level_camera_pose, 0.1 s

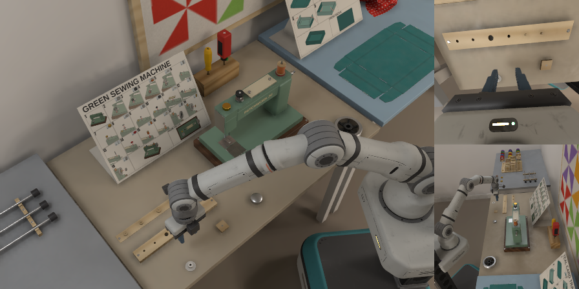R -84 1218 597, 1 100 0, 75 -1 66, 38. Base. Camera 2079, 0 79 61, 100 0 0
R479805399501600500575499566038 B500500500

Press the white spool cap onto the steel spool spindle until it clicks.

R475808393501600500575500566038
